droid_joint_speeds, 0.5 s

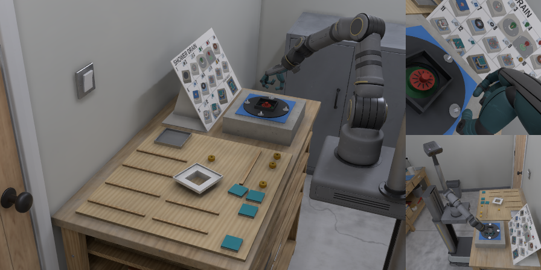R joints 79 32 34 99 22 32 -69, 425 -321 115, 0 0 -100, 100 -2 0, 15, tips 14 20 91, 14 59 92, 6 37 62. Torso joints 584. Base. Camera 55 1458 947, 30 -81 -50, -93 -35 2

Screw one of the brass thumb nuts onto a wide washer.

[0.00, 0.00, 0.00, 0.01, 0.00, 0.00, 0.00, 0.82, 0.000, 0.000, 0.000, 0.000, 0.000, 0.000, 0.000, 0.000, 0.000, 0.000, -0.035, 0.104, 0.004]
